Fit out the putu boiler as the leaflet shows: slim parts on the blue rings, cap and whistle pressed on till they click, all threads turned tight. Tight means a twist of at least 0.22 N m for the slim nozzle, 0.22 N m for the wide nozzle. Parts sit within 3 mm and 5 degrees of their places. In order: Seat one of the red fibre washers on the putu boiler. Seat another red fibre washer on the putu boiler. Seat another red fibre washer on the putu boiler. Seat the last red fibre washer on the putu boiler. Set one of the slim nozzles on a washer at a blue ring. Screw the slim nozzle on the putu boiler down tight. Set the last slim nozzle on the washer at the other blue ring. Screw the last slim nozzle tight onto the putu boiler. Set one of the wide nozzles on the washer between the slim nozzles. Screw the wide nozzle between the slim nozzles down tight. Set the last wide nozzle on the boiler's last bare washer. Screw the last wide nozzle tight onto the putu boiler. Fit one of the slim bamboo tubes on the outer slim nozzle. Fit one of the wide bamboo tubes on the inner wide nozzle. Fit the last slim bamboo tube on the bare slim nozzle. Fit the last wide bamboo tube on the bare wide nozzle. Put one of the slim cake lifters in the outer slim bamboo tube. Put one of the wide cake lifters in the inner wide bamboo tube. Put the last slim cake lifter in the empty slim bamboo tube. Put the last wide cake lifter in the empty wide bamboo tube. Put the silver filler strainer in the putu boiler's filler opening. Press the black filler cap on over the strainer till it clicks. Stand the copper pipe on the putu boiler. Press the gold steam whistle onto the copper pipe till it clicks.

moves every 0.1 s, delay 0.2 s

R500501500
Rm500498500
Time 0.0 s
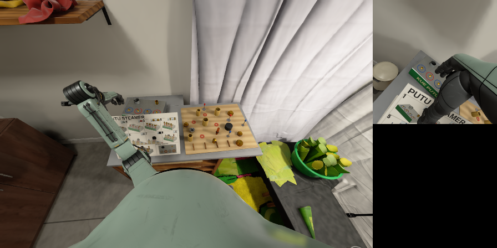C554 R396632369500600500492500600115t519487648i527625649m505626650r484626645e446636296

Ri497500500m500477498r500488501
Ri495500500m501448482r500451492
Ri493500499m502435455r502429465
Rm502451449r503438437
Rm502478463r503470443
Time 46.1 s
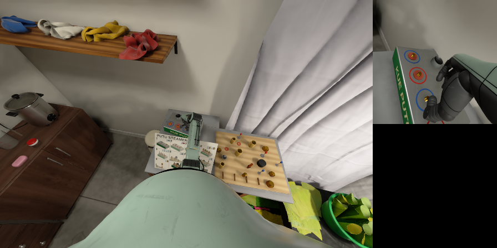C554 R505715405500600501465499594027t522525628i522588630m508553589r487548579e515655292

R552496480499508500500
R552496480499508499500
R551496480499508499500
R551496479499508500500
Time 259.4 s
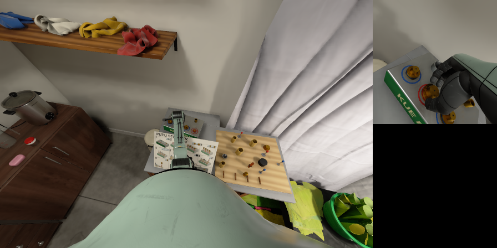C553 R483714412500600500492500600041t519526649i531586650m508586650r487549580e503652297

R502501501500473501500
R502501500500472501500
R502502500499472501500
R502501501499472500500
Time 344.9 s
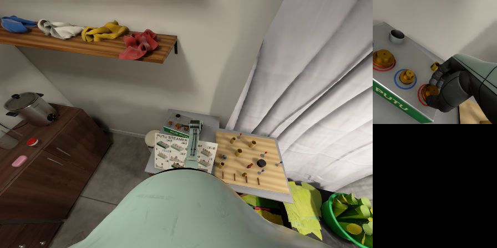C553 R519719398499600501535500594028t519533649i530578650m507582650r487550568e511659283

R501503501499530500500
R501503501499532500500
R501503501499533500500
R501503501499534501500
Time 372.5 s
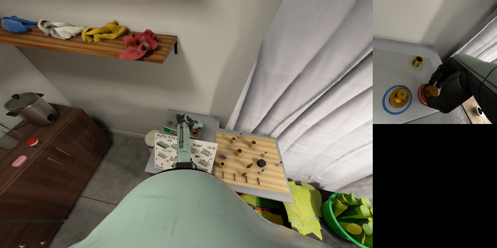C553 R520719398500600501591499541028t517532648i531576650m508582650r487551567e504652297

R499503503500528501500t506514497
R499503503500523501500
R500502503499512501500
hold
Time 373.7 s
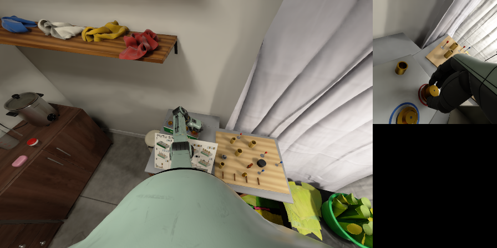C553 R519719398501600500600499498031t517531649i531578650m507583651r487551567e501641312

R501502500500485501500t500495500i500505500m500504500
R501502500500476500500t501494500i500510500m501505499r500498505
R501502501500469500500t502497500m501503499r500497507
R501502500500467500500i500504500m501499499r500497508
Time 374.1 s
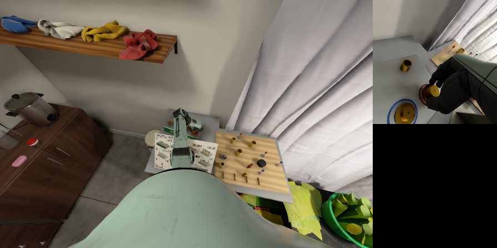C554 R519720398500600500598500522039t517527649i531582650m508587651r487551568e502648303

R501501500500466500500t502501500m500498500r500499507
R501502499500466501500i500499500r500500505
R501502500501468501500r500500504
R501502500501471500500r500500502
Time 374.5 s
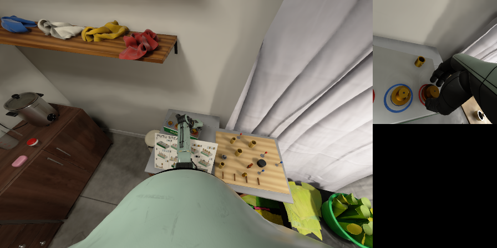C553 R519720398500600499574500568041t519526649i531587650m508586650r487548577e506656290

R501501500500472500500
R501501500500473501500
R502502500500474501500
R502502501500474501500
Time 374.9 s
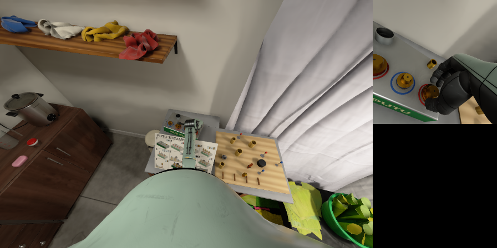C553 R519719398501600500542500591041t519526649i531586650m508586650r487548579e509659284

R502502501500474501500
R502502500500474501500
R501501500500474501500
R501502500500474501500
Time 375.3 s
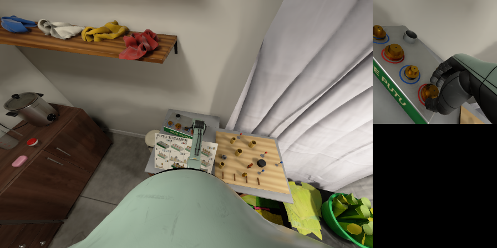C554 R519720398501600500498500600041t519526649i531586650m508586650r487548579e514658284

R502502501500472501500
R502502501499472501500
R502502501499470501500
R502502501499468501500
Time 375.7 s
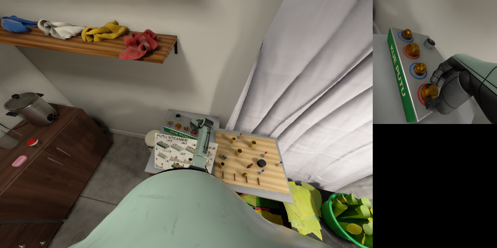C553 R519719398501600501462499593041t519526649i531586650m508586650r487548579e518656288

R502502501499468500500
R501502501499471500500
R501502502499474501500
R502502502499475501500
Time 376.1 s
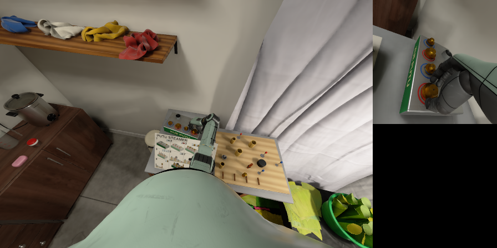C554 R519720398501600501421500561041t519526649i531586650m508586650r487548579e526645304

R502502502499482500500
R502502503499492500500
R502503502
R502502502500500500500
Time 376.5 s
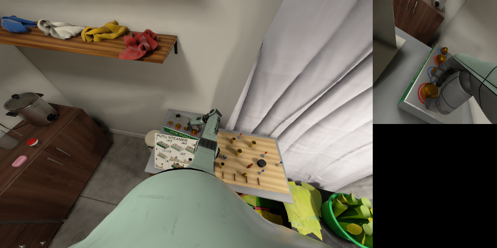C554 R519720398500600500407500538041t519526649i531586650m508586650r487548579e530635315

hold
hold
Rt500503500i500496500m500496500
R502503503500501500500t500505500i500495500m500495500
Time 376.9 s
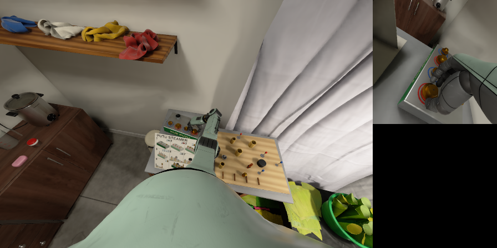C553 R520719398500600500407500538041t519526649i531586650m508586650r487548579e530635315

R502503502500502500500i500495500m500495500
R502503502500502500500t500504500i500494500m500495500
R502503502500502500500t500504500i500494500m500500499
R502503502500503500500t500499500i500494500m500500499
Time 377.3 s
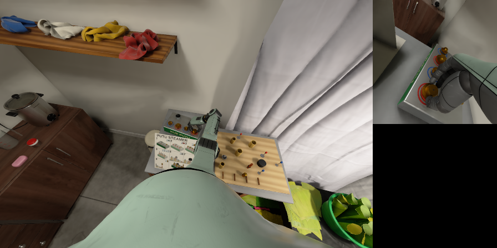C554 R520719398500600500408500540033t520530649i531582650m508583650r487548579e530636314

R502504501499505500500i500493500
R502504501499509500500t500505499i499496499m500497499
R502503501500517500500t502518496i498491497m500491498r500501498
R502503501500524500500t503529491i497486494m499486495r500500496
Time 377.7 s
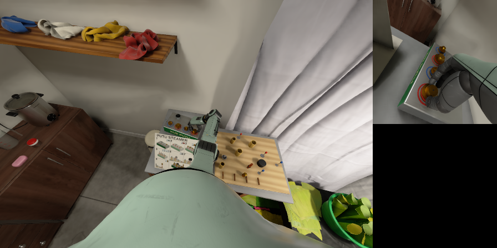C554 R519719398500600500412500548031t519530649i532578651m508583650r487548579e529639310

R502503501500529500500t503532489i497483494m499484494
R502503501500532500500m499483494r500500497
R501503501500532500500r500500497
R501503501500530499500r500500497
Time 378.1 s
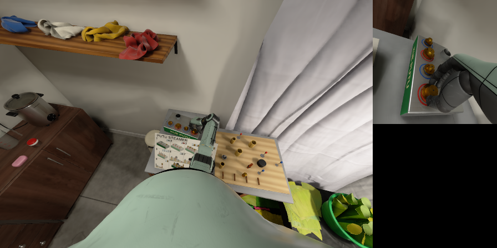C553 R519719398499600500435500576029t519533648i531578650m508583650r487548576e525648300

R501503501500529499500r500501497
R501503501500528500500t504530490r500501497
R501503501500527500500
R500503502499526499500r500501497
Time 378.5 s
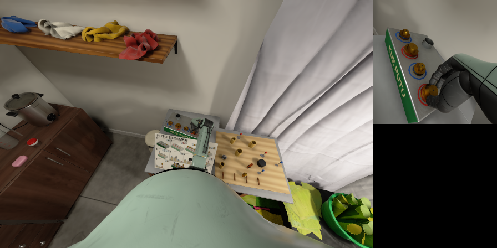C553 R520719398499600501481499598029t519533648i531578650m508583650r487549572e517657286

R500503502499525500500
R500503502499525500500
R500503502499526500500r500501498
R500503502500526500500
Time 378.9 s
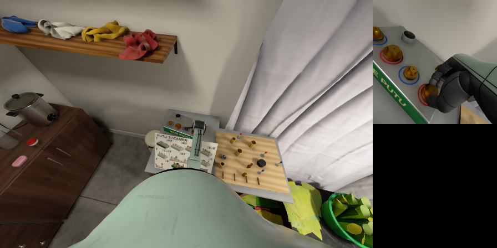C553 R519719398500600501521499598029t518532648i531578650m508583650r487550569e512659283

R500503502499527500500
R500503502499528500500
R500503502499529500500
R500503502499531501500
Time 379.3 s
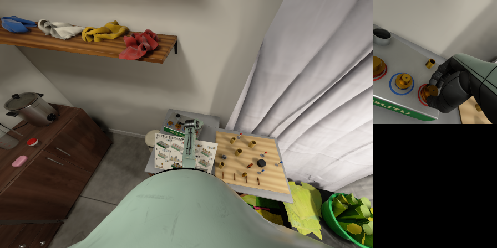C553 R519719398500600501559499581029t517532648i531577650m508583650r487551567e508658285

R500503502499532501500
R500503502499533500500
R500503502499534500500
R500503502499533501500
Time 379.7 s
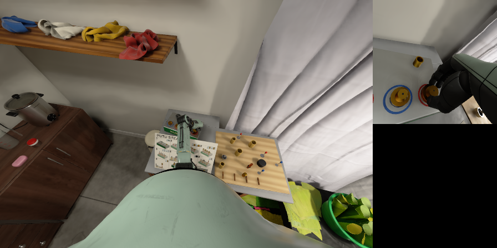C553 R520719398501600501590499543029t517532648i531577650m508583650r487551567e504653296

R500503502499522501500t508531490i498485495r500501500
R500503502498508501500
Rt511531490m499481493
hold
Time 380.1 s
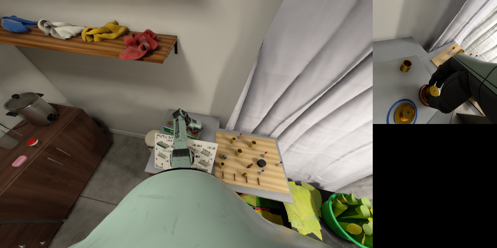C553 R520719398502600501599498512028t514533648i531576650m508584650r487552567e502645307

R501503501500501502500t512533488i498484494m499480492
R500503501500506502500t512536487i498482494m499479491
R500503501499512501500
R500504502499516501500m499478491
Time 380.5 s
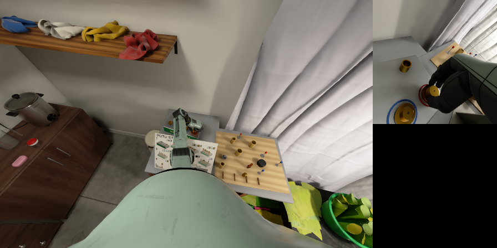C553 R520719398501600501599499510028t515533648i531576650m508583650r487552567e502645307

R500504502499519502500
R500503502499515502500t514537486m498478491
hold
R500503501500503502500t517537486i496484494
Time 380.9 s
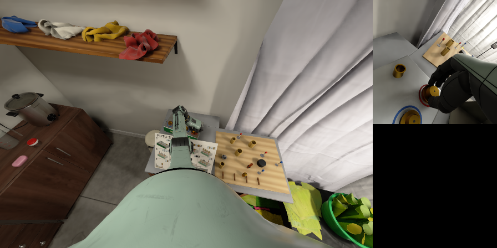C553 R520719399502600500599498485027t512533648i532575650m510584650r487552567e500635319

hold
Rt517535488
R500504500499500502500t509517496i499494498m499489496
R500504500t499500500i501502501m501500500
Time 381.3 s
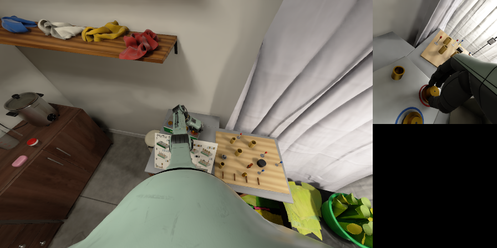C553 R520719399501600501599499483026t513533648i531574649m509584650r487552567e500634319

R500504500499500501500t499499500
Rt499499500i501502500m500501500
R500504500500499501500t500499500i500502500m500501500
Rt500498500i500503500m500502500
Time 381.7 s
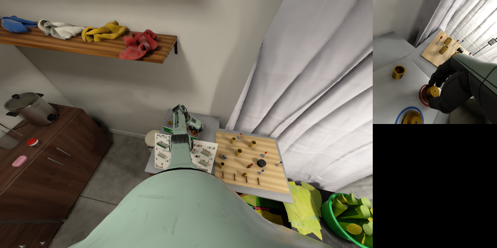C553 R520719399501600501599499484029t512532648i531575650m509585650r487552567e500634319

R501499499499499501500t501494500i500508501m500505500r500499501
R502493499t504492500i500515500m500508499r500498506
R507487500499497501500t505494501i499512500m499505500r500497508
R513483499500495501500t505497501i499506500m499501500r500497508
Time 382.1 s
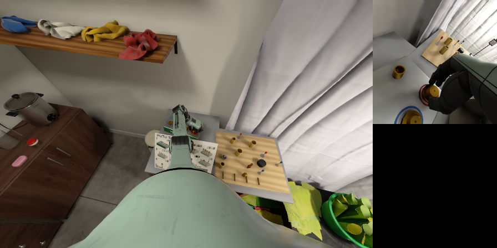C554 R520718398501600500599499485041t513527648i532583650m509590650r487551569e501636317

R523484496500492500500t504499500i499500500m499498500r500499506
R534487495500488500500i500498500m500497500r500500504
R541494494500485500500m500497500r500500503
R545500494499483500500
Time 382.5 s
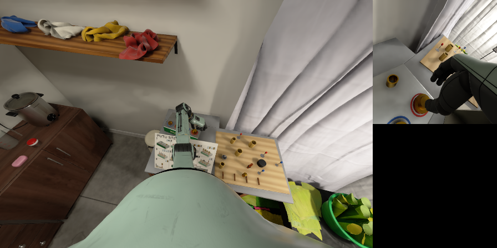C553 R527711397500600501600500495047t518524649i530589650m508591650r487548577e504642311

R547505494499482500500
R547507493500483500500
R546508493501483500500
R547509493501482500500
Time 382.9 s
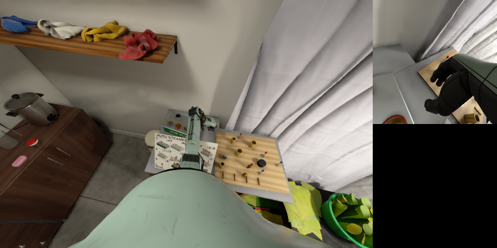C554 R547710395500600499598500521046t519524648i531588650m508588650r487548579e512650301

R547509493501482499500
R547510493500483499500
R547511493500483500500
R547513492501483500500
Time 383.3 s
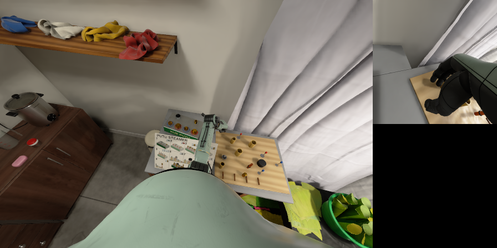C553 R569714391500600500587500549046t519524648i531588650m508588650r487548579e523654292

R546515492501483500500
R545516493501483500500
R541515494501485500500
R534514495500488500500
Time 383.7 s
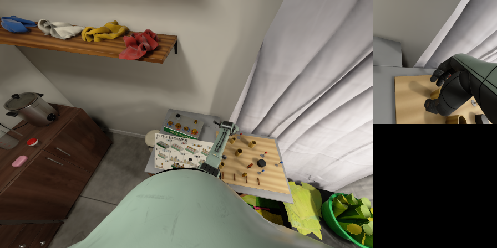C553 R589719387500600500571500570046t519524648i531588650m508588650r487548579e534652290

R526511497500491500500
R518508499501494500500
R511506500501497499500
hold
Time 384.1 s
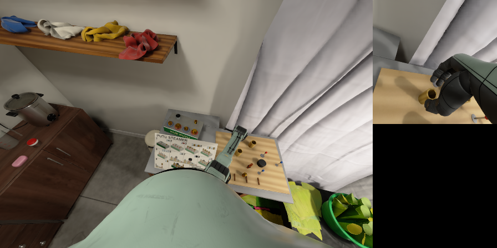C554 R601723385500600500560500580046t519524648i531588650m508588650r487548579e542648291

hold
R502503502
hold
R502508501
R502515501499499501500
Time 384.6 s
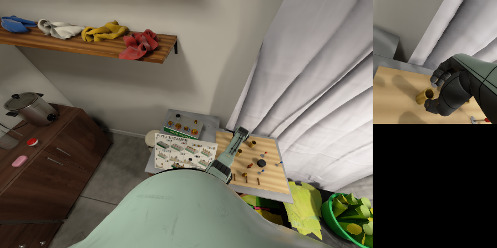C554 R602723385501600501559499580046t519524648i531588650m508588650r487548579e542648291

R502519501
R503520502
R502519502
R502514503
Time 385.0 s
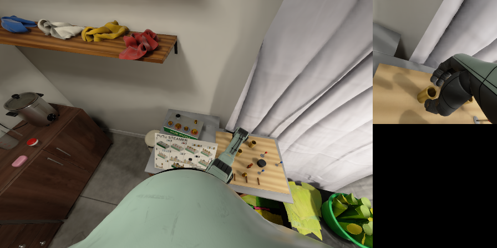C553 R602727385500600500559500581046t519524648i531588650m508588650r487548579e544647292

R502509503
hold
hold
hold
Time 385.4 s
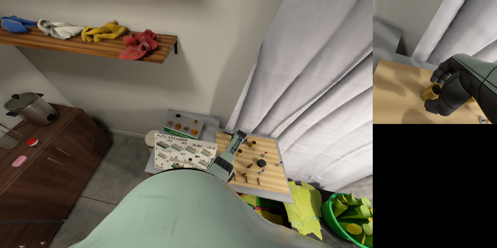C554 R602732385500600500559500581046t519524648i531588650m508588650r487548579e545645294

hold
hold
R502504501
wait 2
R503504503
Rt500499501i500499500m500499500
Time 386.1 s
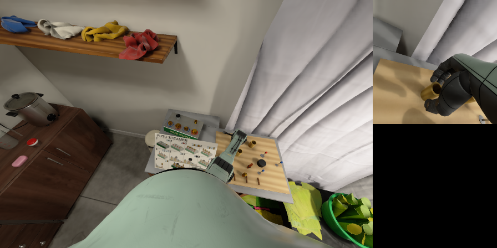C554 R602732384500600500559500581046t519524648i531588650m508588650r487548579e545646294

Rt500503501i500496500m500495500
Rt500504501i500495500m500494500
Rt500506500i500495500m500494500
Rt500506500i500495500m500494500
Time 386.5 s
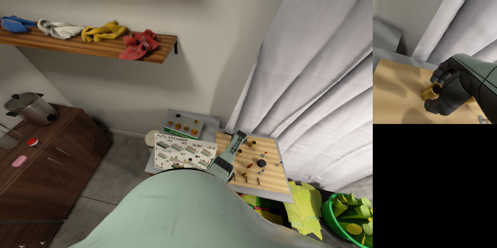C554 R602732384500600500559500581042t519524649i531586650m508586650r487548579e545645294

Rt500506500i500495500m500494500
Rt500506500i500494500m500494500
Rt500501500i500494500m500499500
Rt500504499i500499500m500498499
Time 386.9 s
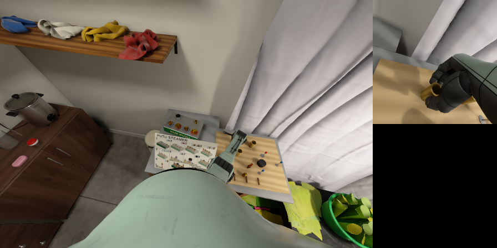C554 R602732384500600500559500581031t519530649i531580650m508579651r487548579e545645294

Rt501512497i499497498m500494497r500500498
Rt502519495i499494498m499491497r500500496
R502499502t501516496m499492497
R501492502r500500496
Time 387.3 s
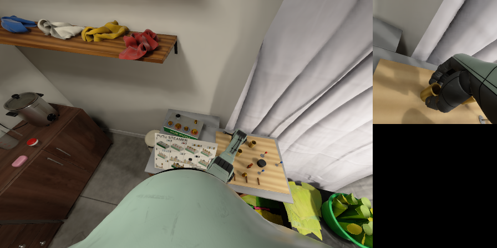C554 R602732384500600500559500581028t520531649i531578650m508578650r487548578e545645294

R496487504i499493498m500491497r500500497
R489483506500499500500t500515496r500500497
R478483509500498500500t500516496i499492498r500501497
R468483512500496501500t500518495m500490496r500501497
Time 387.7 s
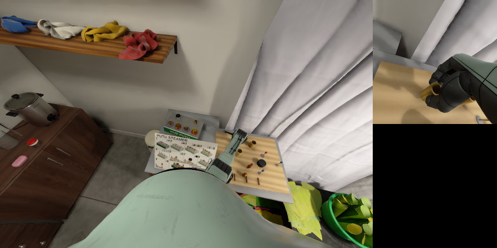C554 R599727385500600500559500581027t520532649i531578650m508578650r487548574e541649291

R460484514500495501500t501520495i498491498m500489496r500501497
R456484516500496500500r500501497
R454485516499496500500i498491497
R453485516499495501500
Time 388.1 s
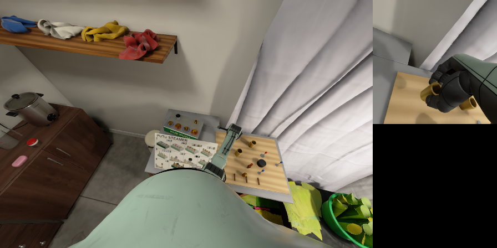C554 R584718390500600501554500584027t520532649i531578650m508578650r487549570e532653288

R453486516500495501500r500502499
R453487515500495501500
R453486515500495501500
R453486515499495501500
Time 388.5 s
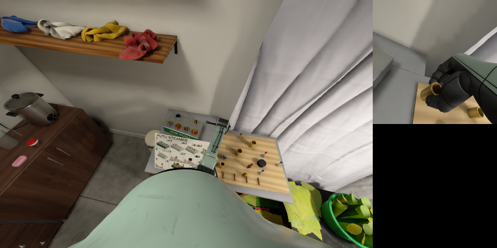C554 R562711396500600500548500587026t520532649i531578650m508578650r487551568e524655288

R452487514499495501500
R452487514500495501500
R451490514500495501500
R451493514500495501500
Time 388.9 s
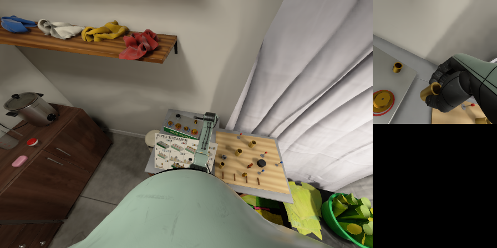C554 R540703402500600500542500591026t520532649i531578650m508578650r487552568e517655290

R450497514500495500500t500520495
R449499514500495500500
R449501513500495501500
R450502513500495501500
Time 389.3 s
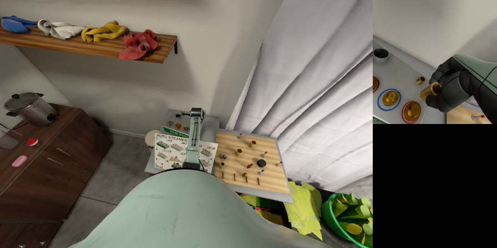C554 R517700408500600500535500594026t520532649i531578650m508578650r487552568e509654294

R450501513500495501500
R450501512500495501500
R451503511500495501500
R452506510500495501500
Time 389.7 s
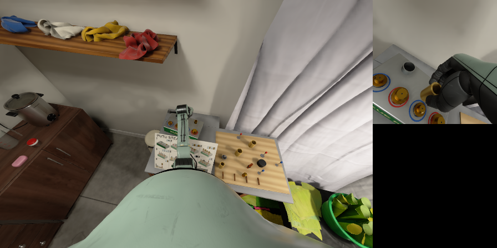C554 R494700413500600500528500596026t520532649i531578650m508578650r487552568e502651299

R458509509500496500500
R466511507500497500500
R474509506501497501500
R484507504
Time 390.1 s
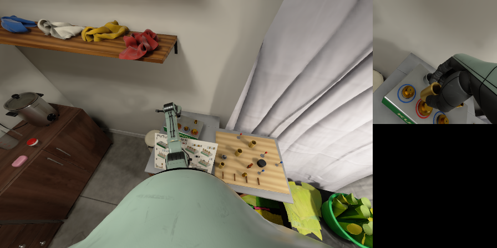C554 R473703417500600499522501598026t520532649i531578650m508578650r487552568e494646304

R492504501
R498502500
hold
hold
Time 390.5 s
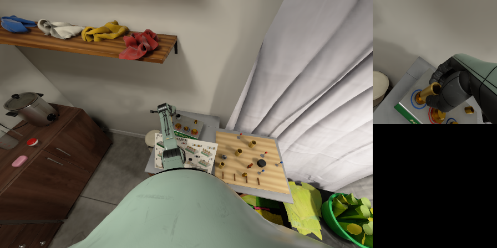C554 R466706419500600500520500598026t520532649i531578650m508578650r487552568e492645305

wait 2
R502500500t499520495
hold
R502500499
hold
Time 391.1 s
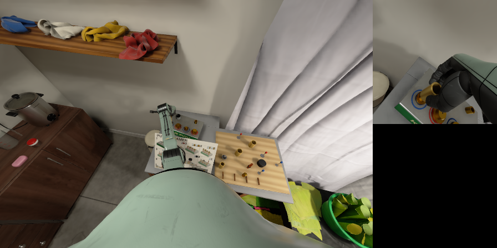C554 R466705419499600500520500598027t519532649i531577650m508578650r487552568e492645305

hold
R502502500
R502504500
R501507500
